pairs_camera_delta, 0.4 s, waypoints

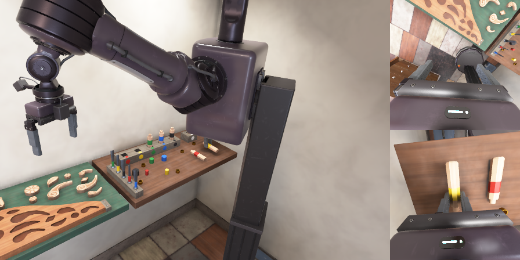R 78 89 1534, 1 94 33, -71 24 -67, 25. L -382 31 706, -9 90 42, 36 -37 86, 110. Base. Camera 765, 9 -90 -43

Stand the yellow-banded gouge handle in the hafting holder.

R: position x=-100 y=-44 z=-70 rotation rx=+14.9 ry=-12.4 rz=+17.0 grip=-12 | L: position x=+0 y=+0 z=-1 rotation rx=+0.1 ry=+0.0 rz=+0.0 | base forward=+0 left=+0 turn_left=+0.0
